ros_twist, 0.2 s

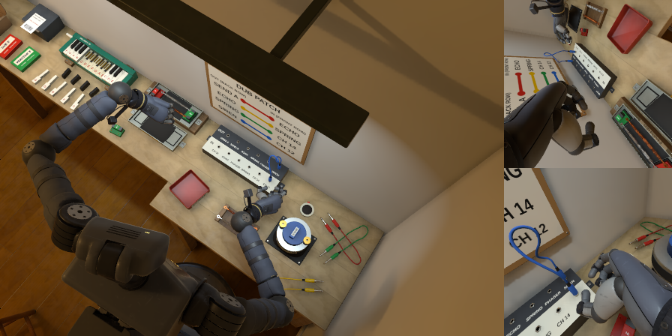R 566 -116 91, 70 39 -60, 48 -87 -1, 13, tips 18 27 106, 17 66 107, 7 43 74, -10 41 66, -22 40 59. L 571 334 238, 57 12 -81, 10 97 22, 13, tips 17 -27 107, 17 -67 107, 6 -44 74, -10 -40 66, -21 -39 59. Base. Camera 53 -301 1647, 32 17 -93, 51 -86 2

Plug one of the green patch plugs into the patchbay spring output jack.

right_twist: {linear: {x: -0.001, y: -0.001, z: 0.024}, angular: {x: 0.00, y: 0.00, z: 0.00}}
right_gripper: {position: 0.013}
right_thumb: {thumb_x: 0.000, thumb_y: 0.000, thumb_z: 0.000}
right_index: {index_x: 0.000, index_y: 0.000, index_z: 0.000}
right_middle: {middle_x: 0.000, middle_y: 0.000, middle_z: 0.000}
right_ring: {ring_x: 0.000, ring_y: 0.000, ring_z: 0.000}
right_little: {little_x: 0.005, little_y: -0.005, little_z: 0.004}
left_twist: {linear: {x: -0.002, y: -0.002, z: 0.024}, angular: {x: 0.00, y: 0.00, z: 0.00}}
left_gripper: {position: 0.013}
left_thumb: {thumb_x: 0.000, thumb_y: 0.000, thumb_z: 0.000}
left_index: {index_x: 0.000, index_y: 0.000, index_z: 0.000}
left_middle: {middle_x: 0.000, middle_y: 0.000, middle_z: 0.000}
left_ring: {ring_x: 0.000, ring_y: 0.000, ring_z: 0.000}
left_little: {little_x: 0.000, little_y: 0.000, little_z: 0.000}
cmd_vel: {linear: {x: 0.000, y: 0.000}, angular: {z: 0.00}}
